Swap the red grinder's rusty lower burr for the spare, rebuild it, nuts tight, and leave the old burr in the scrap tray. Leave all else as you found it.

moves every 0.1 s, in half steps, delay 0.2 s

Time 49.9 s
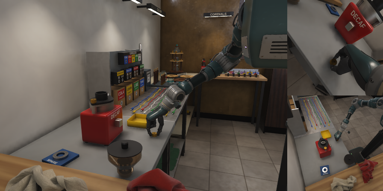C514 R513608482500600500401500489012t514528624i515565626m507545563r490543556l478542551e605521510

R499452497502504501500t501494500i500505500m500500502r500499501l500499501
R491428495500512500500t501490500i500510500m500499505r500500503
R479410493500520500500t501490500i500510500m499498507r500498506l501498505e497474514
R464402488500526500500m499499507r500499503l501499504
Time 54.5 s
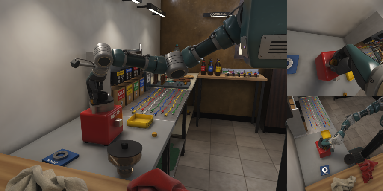C514 R445560465500600500449500586010t515528624i516563625m506544572r490540564l479539557e535523474

Rt502517495i502483494m500500497l500500498
Rm500500497r500500497l500500498
hold
Rm500500497r500501497l500501498
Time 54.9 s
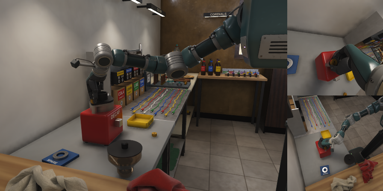C514 R445560465500600500449500586010t515528624i516563626m506544568r490540561l479540554e535523474

hold
Rm500500497l500501498
R501498496m500501498r499501499
hold
hold
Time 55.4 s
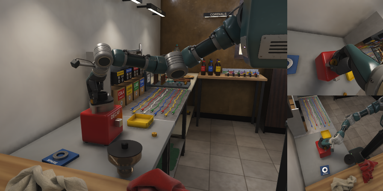C514 R445560465500600500448500586010t515528624i516563626m506544564r490541557l479541552e535523474

R501498496500462500500m500501499r500501499l500501500
R501498496500424500500
R503496499500406500500
R501496498501410503500e541490560
R501496496501442503500
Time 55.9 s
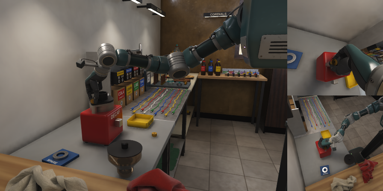C514 R445560465500600500422500563010t516529624i516563625m506545562r490542556l478542551e542523482

hold
hold
hold
Rt499513497i502487496r500501499
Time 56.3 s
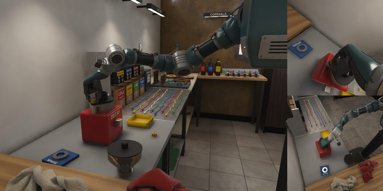C514 R445560465500600501406499533010t517529624i516563625m506545562r490542556l478542551e545522487

R501496498500498500500t500504499i501496499r500501500
Rt500499500i500501500r500499500
R501496498500500500500t500499500i500501500r500499500
Rt500499500i500502500
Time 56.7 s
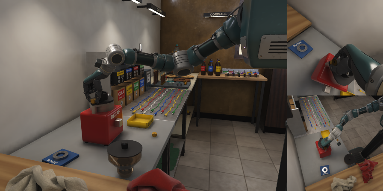C514 R445559465500600500405499532012t517527625i516564626m506545562r490543556l478542551e545522487

Rt501498500i500502500
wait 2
Rt499501500i500502500m500499503r500499502l500499502
Rt498501500m500499506r500499506
R504498499l501498505
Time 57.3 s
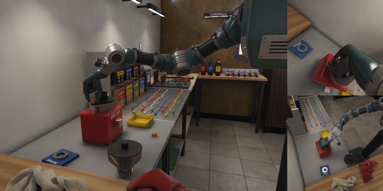C514 R445559465499600500406499533016t518525625i516566626m506545562r490542556l478542551e545522487

R506498513m500501504l500499503
R511496523m500501503r500500502l500500503
R518498517t499500500i499499500m500500502r500500502l500500503
R518498496m500500502r500500502l500500502
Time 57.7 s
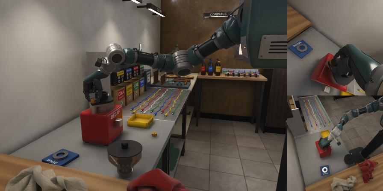C514 R445559467500600500406499533016t516526625i516568626m506545569r490541562l478540556e546522489

R503500465m500500502r500500502
R486498447m500500502r500500502l501500501
R471498461m500500502
R469498492
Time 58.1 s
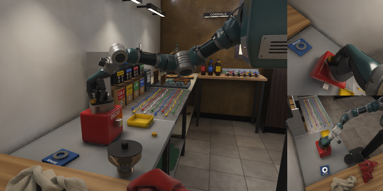C514 R447559465499600500406499533017t515526625i514571626m506545571r490541565l478540558e546523487

R487498532m500500502l500499501
R511498550
R531498538m500499501e529498533
R535500510t495505499m500499501
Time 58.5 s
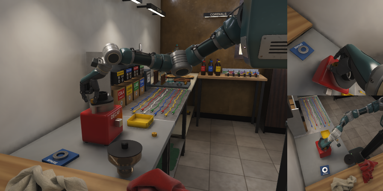C514 R442559463500600500405500533017t517524625i515568626m506544573r490541566l479540559e543522485

R516500465
R489500444t500501500
R472498459
R470498490i501496499
